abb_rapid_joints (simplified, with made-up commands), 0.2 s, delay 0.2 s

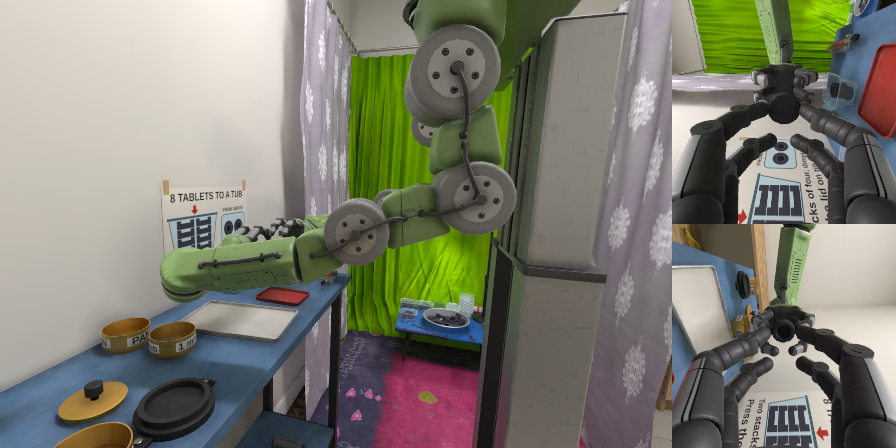R joints 16 -18 77 19 137 -134 -52, 470 -59 166, 0 100 0, 0 0 100, 25, tips 19 -21 147, 18 20 147, -18 20 147, -18 -20 147. L joints 9 -15 73 21 131 -122 -59, 488 8 164, 0 -100 0, 0 0 -100, 29, tips 18 22 147, 18 -23 147, -18 -15 145, -18 15 145. Torso joints 692. Base. Camera 99 698 338, 27 -95 -15, -96 -28 3
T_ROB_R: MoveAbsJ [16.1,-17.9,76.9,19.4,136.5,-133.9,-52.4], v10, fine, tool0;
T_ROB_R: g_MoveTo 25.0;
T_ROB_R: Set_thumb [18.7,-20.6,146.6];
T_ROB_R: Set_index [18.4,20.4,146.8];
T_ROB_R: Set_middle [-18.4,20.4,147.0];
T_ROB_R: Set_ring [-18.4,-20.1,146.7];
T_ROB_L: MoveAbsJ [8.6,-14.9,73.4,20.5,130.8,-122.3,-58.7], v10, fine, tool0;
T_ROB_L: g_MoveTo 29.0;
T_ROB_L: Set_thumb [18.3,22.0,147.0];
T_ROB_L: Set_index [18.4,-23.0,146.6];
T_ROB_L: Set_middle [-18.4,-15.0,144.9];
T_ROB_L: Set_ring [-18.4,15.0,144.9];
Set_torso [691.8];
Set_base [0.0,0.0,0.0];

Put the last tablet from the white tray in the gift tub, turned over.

T_ROB_R: MoveAbsJ [13.0,-19.7,77.1,21.8,133.4,-128.5,-55.3], v100, fine, tool0;
T_ROB_R: g_MoveTo 24.9;
T_ROB_R: Set_thumb [18.8,-19.8,146.5];
T_ROB_R: Set_index [18.4,19.6,146.7];
T_ROB_R: Set_middle [-18.4,19.9,147.0];
T_ROB_R: Set_ring [-18.4,-19.9,146.7];
T_ROB_L: g_MoveTo 14.3;
T_ROB_L: Set_thumb [18.4,16.6,145.6];
T_ROB_L: Set_index [18.4,-15.6,145.0];
T_ROB_L: Set_middle [-18.4,-15.1,144.7];
T_ROB_L: Set_ring [-18.4,15.1,144.7];
Set_base [0.0,-0.1,0.0];
